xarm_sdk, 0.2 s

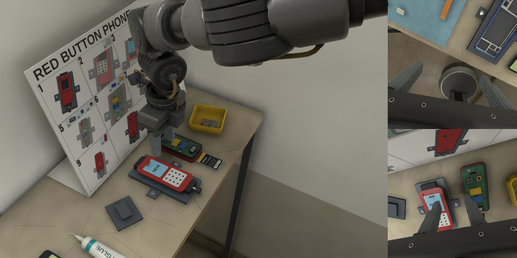R 581 -334 64, 1 0 -100, -25 -97 0, 44. L 570 226 117, 0 0 -100, 0 -100 0, 110. Base. Camera 386 209 654, 17 -71 -69, -96 -26 4
right.set_servo_cartesian([581.2, -333.8, 64.0, -179.8, -0.5, -14.4])
right.set_gripper_position(343)
left.set_servo_cartesian([570.3, 226.1, 117.1, 179.9, 0.0, 0.0])
left.set_gripper_position(850)
base.move(0.0, 0.0, 0.0)

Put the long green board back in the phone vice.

right.set_servo_cartesian([568.5, -370.4, 58.8, -179.8, -0.4, -13.9])
right.set_gripper_position(393)
left.set_servo_cartesian([570.5, 225.1, 117.1, 180.0, 0.0, 0.0])
base.move(0.2, 0.0, 0.0)
